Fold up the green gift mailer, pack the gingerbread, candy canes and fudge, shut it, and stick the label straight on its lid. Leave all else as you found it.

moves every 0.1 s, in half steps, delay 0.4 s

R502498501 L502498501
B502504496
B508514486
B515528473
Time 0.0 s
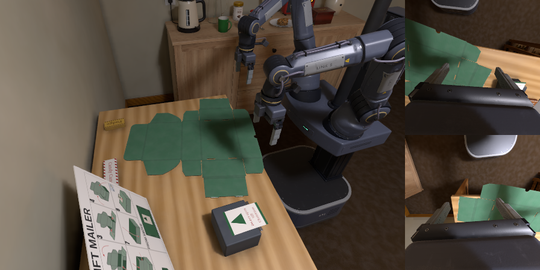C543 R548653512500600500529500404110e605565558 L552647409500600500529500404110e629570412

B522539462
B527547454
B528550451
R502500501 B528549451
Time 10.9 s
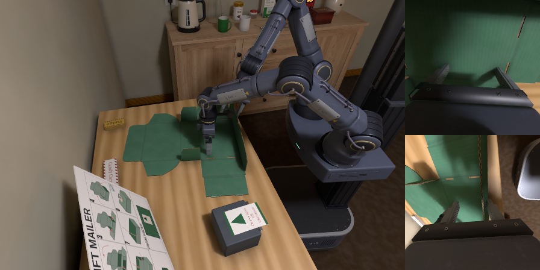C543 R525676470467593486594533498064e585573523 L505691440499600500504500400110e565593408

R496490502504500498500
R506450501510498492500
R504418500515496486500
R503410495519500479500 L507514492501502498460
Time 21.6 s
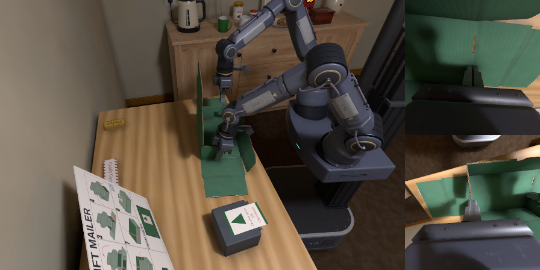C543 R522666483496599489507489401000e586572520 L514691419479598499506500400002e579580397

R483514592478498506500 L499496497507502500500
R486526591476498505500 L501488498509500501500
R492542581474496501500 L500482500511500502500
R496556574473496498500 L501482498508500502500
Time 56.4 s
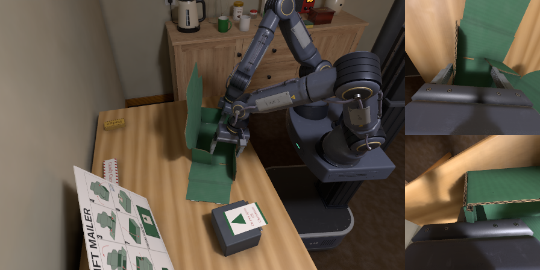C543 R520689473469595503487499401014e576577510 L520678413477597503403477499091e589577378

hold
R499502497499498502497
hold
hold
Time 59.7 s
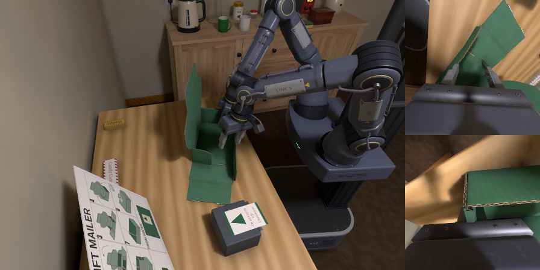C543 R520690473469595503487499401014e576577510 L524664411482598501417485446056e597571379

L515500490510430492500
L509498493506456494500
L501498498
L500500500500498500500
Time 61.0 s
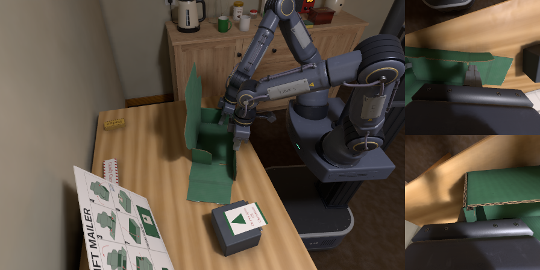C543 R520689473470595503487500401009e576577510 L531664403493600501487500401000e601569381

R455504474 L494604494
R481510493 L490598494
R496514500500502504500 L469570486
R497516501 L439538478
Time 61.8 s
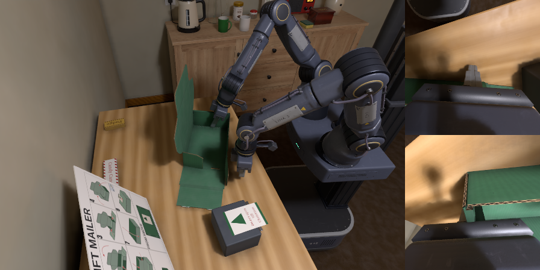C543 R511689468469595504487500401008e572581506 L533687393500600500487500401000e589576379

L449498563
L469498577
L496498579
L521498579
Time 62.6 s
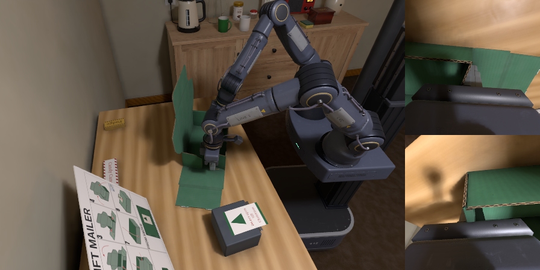C543 R511689468470595504486500401008e571581506 L509689406500600500487500401000e572587389

R498516503 L494458503
L480418502
L472400497e519486491
L469406486e515492486
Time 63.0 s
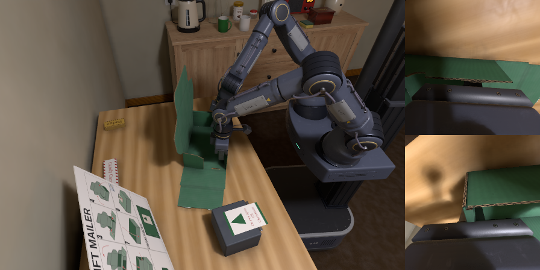C543 R511689468469595504488500401008e571581507 L518689417500600500487500401000e576582393

L470436457509500501500
L466464427519502504500
L469490407522502506500
L470498406522502506500
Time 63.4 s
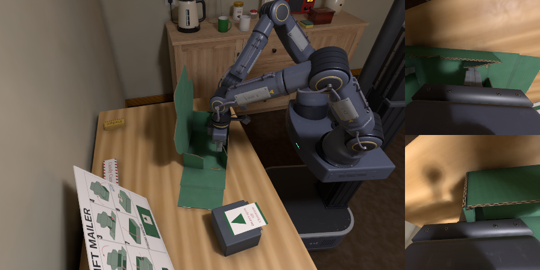C543 R511689468469595504487500401008e571581506 L514675418500600500487500401000e579580392

L469500407520500505500
L470502406520500505500
R498516503498502508500 L470504406522502506500
R498516503494502510500 L470506408520502505500
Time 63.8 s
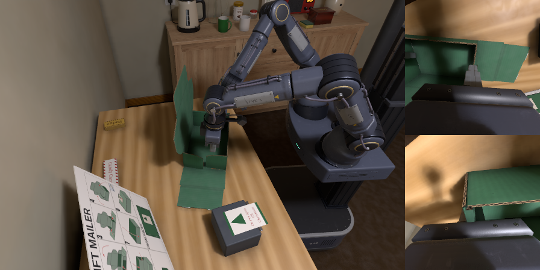C543 R511689468470595504487500401008e571581507 L507666401497599513485512402000e581582379

R498514503491502511500 L473514408521502503500
R498514503491502511500 L477528412524502503500
R498516503492502509500 L483544418526502499500
R498516503492502509500 L489554428527502497500
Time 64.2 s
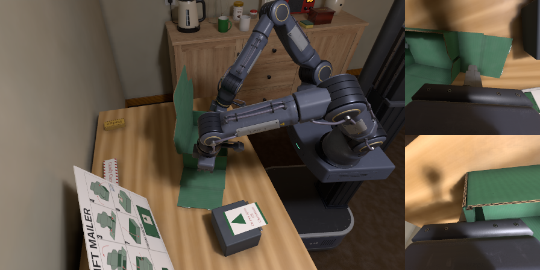C543 R511689468470595503487499401008e571581507 L501666384494596527484525405000e580588370

L492568447525504496500
L496574475523504497500
R496514502499502509500 L503562518514502499500
L509536552507500500500
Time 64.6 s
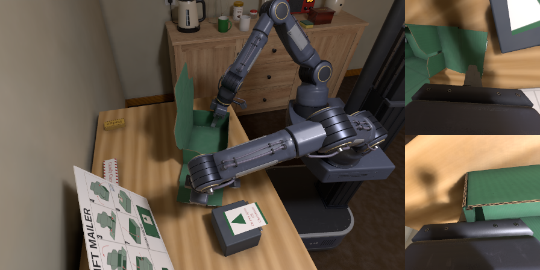C543 R511689468469595496487492401008e572581511 L495673362494589546482544412000e571611357

L509494559
L508472549
L505474526
R497514501 L505490524
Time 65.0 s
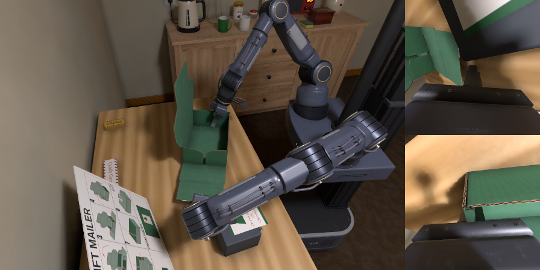C543 R511689468469595495487491401008e572581512 L495687358497582558481556419000e568624355

hold
hold
R497514501501502510500 L503460523496500500540
R497514501504502509500 L504422537488500500540
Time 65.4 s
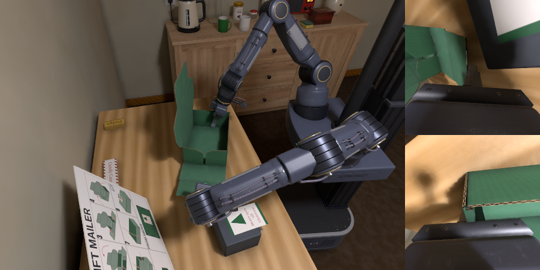C543 R511689468469595496487491401008e572581511 L496684366496581558482557420000e571615355

R497514501507502509500 L505412551477498503540
R497516501508500507500 L508430558467496504540
R497516501509500508500 L511442564463496504540
R497516501508500510500 L512446574462496506540
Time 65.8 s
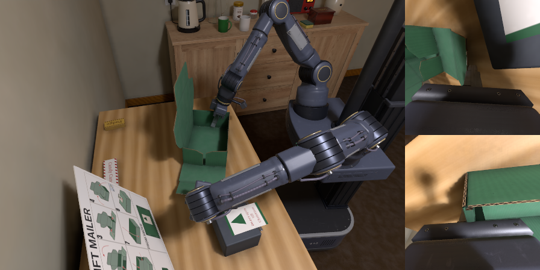C543 R512689468469595497486493401008e572581511 L496681368496582557482556419000e571613356

R497516501504500509500 L513458580464496507540
L515470585466496506500
L513482584470496508500
L513498577475496511500
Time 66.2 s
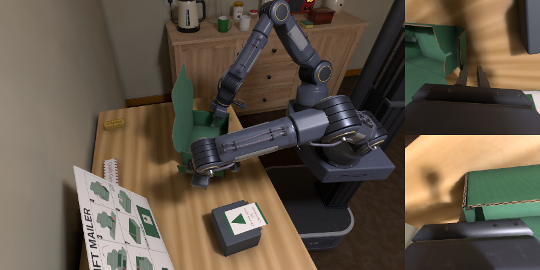C543 R512689468470595503486499401008e571581507 L497665380492592539483537409028e578593366

L513522565480496507500
L509542559484498504497
L505558547491498504500
L501562533498500508500
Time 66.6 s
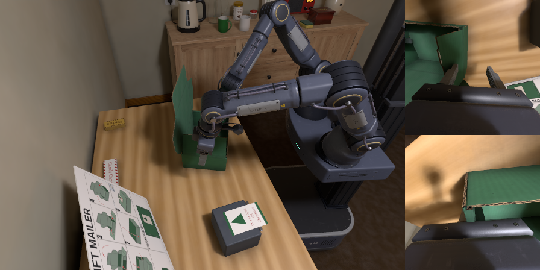C543 R511689468470595504486500401008e571581506 L500659397487598515485513402068e583581379

L498562515502500508500
L495558504502500508492
L493552496501500510500
L491550495501500514492
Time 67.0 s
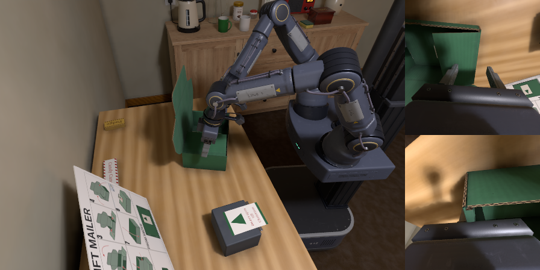C543 R511689468470595504487500401008e571581506 L502666409482598502487500401067e582578388

L492546493503500515500
L494540494502500513495
L496530495500500507500
R496514502 L498518499
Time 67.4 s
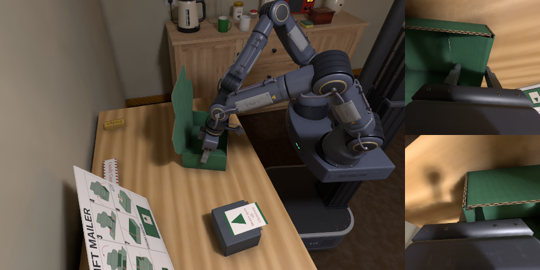C543 R511689468470595504487500401008e571582506 L500678411475597503487500401056e579581389

R496506502 L501506498499500502500
R497498501501502510519 L501498498499500502464
R497494501 L500492493
R499490502 L501490491
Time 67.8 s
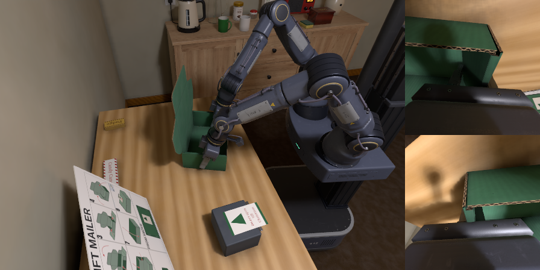C543 R511689468470595504487500401008e571582506 L499687410467594505486500401043e577583389

R501476498 L501492494
R505466499501500503500 L500490496
R513444498500500496500 L501494494
R516436500499500490500 L500498496
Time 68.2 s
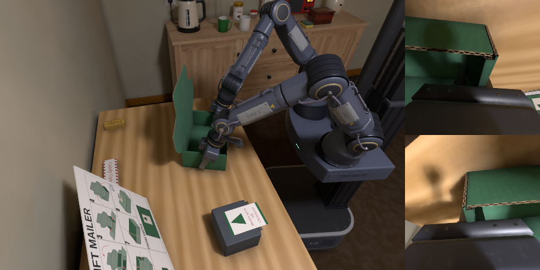C543 R511689468469595505486500401008e572581506 L498687409466594505487501401022e577583388

R512454500 L501498498
hold
hold
hold
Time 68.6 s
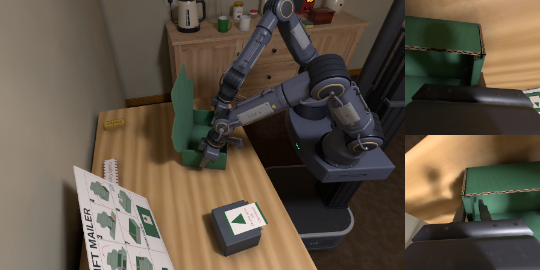C543 R512682468468595505486500401027e576578508 L498686407466594504486500401009e578582388

hold
hold
R503500502 L504498500
hold
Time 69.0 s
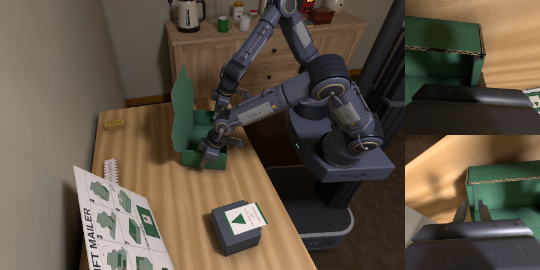C543 R514676468471596504486500401027e578576510 L498686407466594504486499401009e578582388

hold
L502498501503500499500
hold
R502496501501500498500 L502500501
R503478499500500493500 L502510501
R504458498498500487500 L502520501
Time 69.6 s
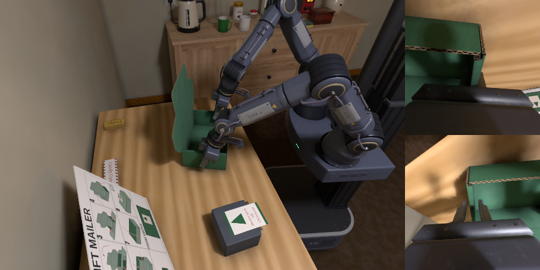C543 R514676468471596504486500401027e578576510 L499686407466594504486500401009e578582387

R505448499497500485500e500502521 L502522501
R504450500497500485500 L502526501
R502470501 L502532501
R501488498 L502536501500500500504
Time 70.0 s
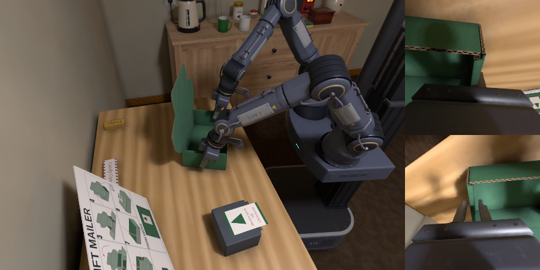C543 R514673468474597504486500401027e578576512 L499688407467594505486500401009e577583387

L503536499
hold
hold
hold
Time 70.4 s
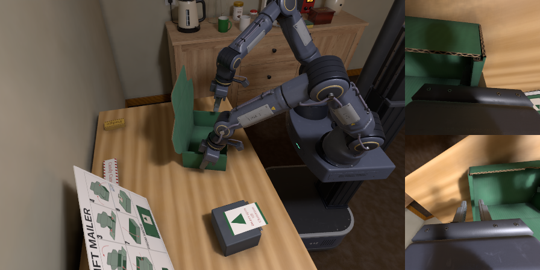C543 R515665468482598503486500401027e578576514 L499688407466594505486500401010e576583387

hold
L500530500
L500532500
hold
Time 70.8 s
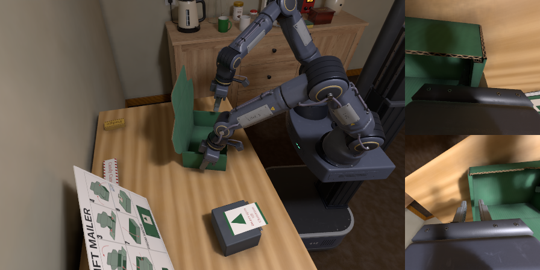C543 R515665468482598503486500401027e578576514 L499689407467594505486500401014e576584388

hold
hold
R498500499
hold
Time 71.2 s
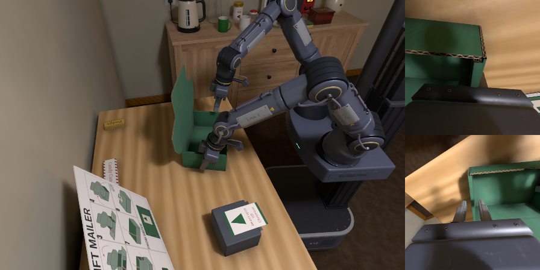C543 R515665468482598503486500401027e578576514 L499689407468595505486500401014e576584387

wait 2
R509490533501482494500 L498512499500500504519
R519484567502462489500 L500488500
R525480584503454488500 L500450500
R527478581502454489500 L503414499e541468485
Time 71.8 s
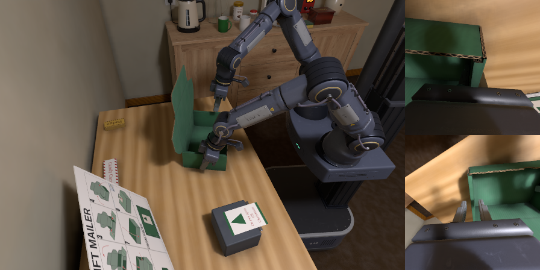C543 R515665468482598503486500401027e578576514 L499689407468595505486500401014e576584387

R528478583503454488500 L507396492
R526480582503454488500 L508400479498502499540
R525482580503454488500 L510428448491516492540
R523484576504456489500 L514460413482528487540
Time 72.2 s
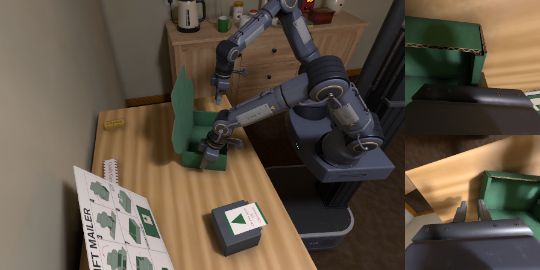C543 R518662481489599500513502401027e585574526 L499683407467594505486500401019e581580386

R514488548502472492500 L515480391478534482528
R506496517 L517490387478534482500
R503500502500498500500 L517494387478534482500
L516494389478534482500
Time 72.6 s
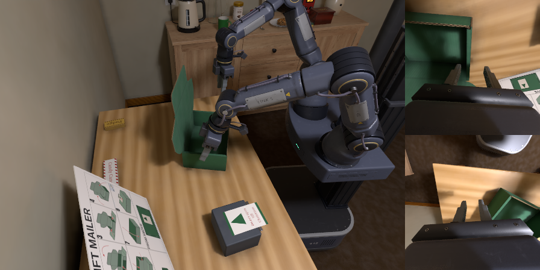C543 R523658497497600499542501409027e590574532 L500666402469595503482498402061e587576383

L512498389477534484500
L510506388477534484500
L508512388478534482500
L506516390478532482500
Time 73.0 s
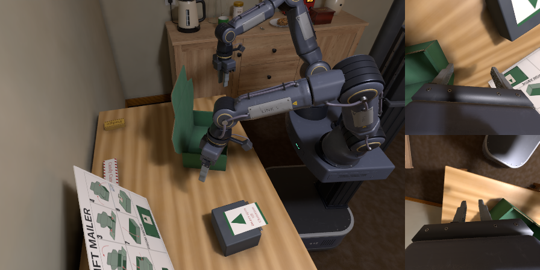C543 R524657503500600500553500415027e592573535 L504662378481598494457486411089e588578376

L505520389477532484500
L504518391479534485500
L504518391479534485500
L503518388477534484500
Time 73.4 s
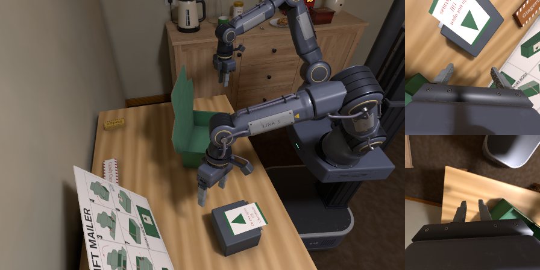C543 R524657503500600500553500415027e592573535 L506663354490598482434480428089e586582371

L504518391477532484500
L504518391477532484500
L503518388477534484500
L502520394479532485500
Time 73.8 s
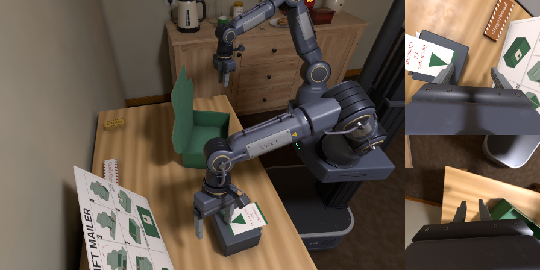C543 R524657503500600500553500415027e592573535 L506668330496595468416480450089e582589366

L503510435486520492500
hold
hold
hold
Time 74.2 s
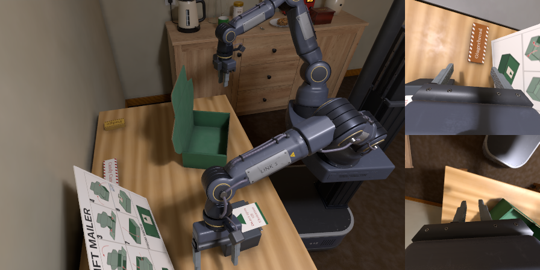C543 R524657503500600500553500415027e592573535 L507673303498588452403487478089e577600359

L500498500500500500500
hold
hold
hold
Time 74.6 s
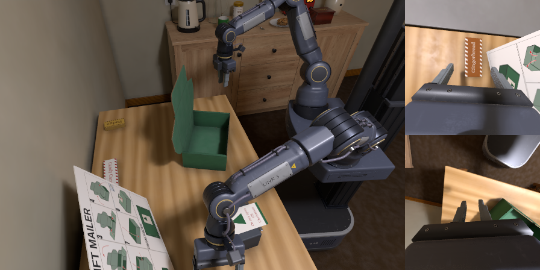C543 R524657503500600500553500415027e592573535 L507674297498586449402488485089e577600358

hold
L498522483500500500492
L498548464
R502500501 L500564453
L499558458
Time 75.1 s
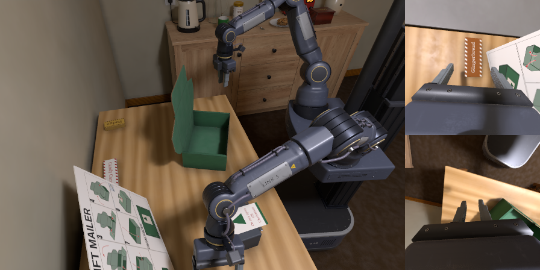C543 R524657503500600500553500415027e592573535 L507674297498586449402488485089e577601358

L500542472
L501522487
hold
hold
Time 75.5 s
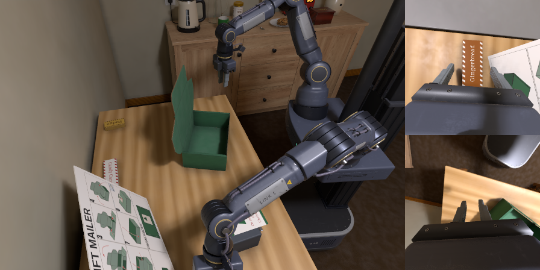C543 R524657503500600500553500415027e592573535 L506685289498586449402489484081e574611354

L502498501499500502466
hold
hold
hold
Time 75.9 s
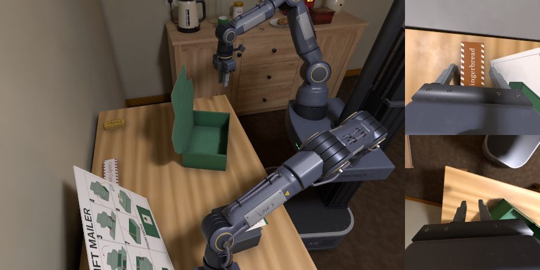C543 R524657503500600500553500415027e592573535 L506689287498586449402488485081e573614353

hold
hold
hold
hold
